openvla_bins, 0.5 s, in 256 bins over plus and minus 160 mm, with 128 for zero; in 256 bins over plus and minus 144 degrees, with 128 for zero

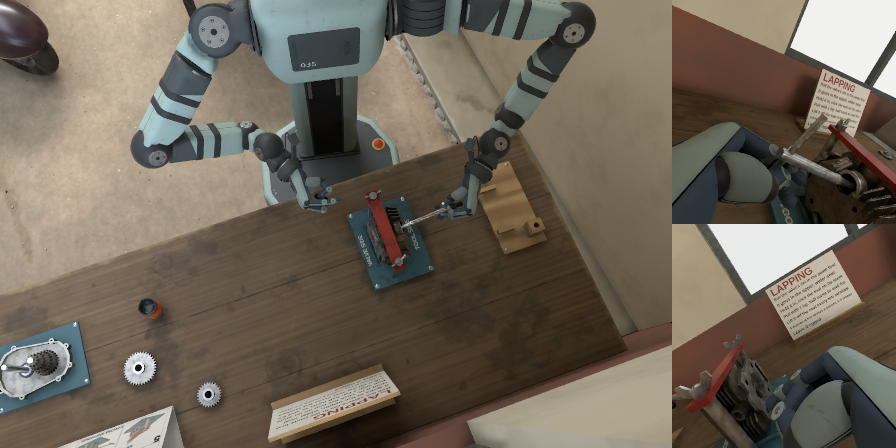R 0 -56 1315, 98 19 9, -16 94 -29, 0, tips 17 37 67, 15 40 104, 5 37 62, -8 34 55. L 229 -25 1288, -89 39 21, -33 -90 27, 0, tips 13 -51 97, 19 -37 103, 4 -25 96, -9 -37 46. Base. Camera 1335, -2 -31 -95

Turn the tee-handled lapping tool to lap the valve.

128 128 128 128 128 128 0 128 128 128 128 128 128 128 128 128 128 128 128 123 120 125 172 109 118 0 128 128 128 128 128 128 128 128 128 128 128 128 128 128 128
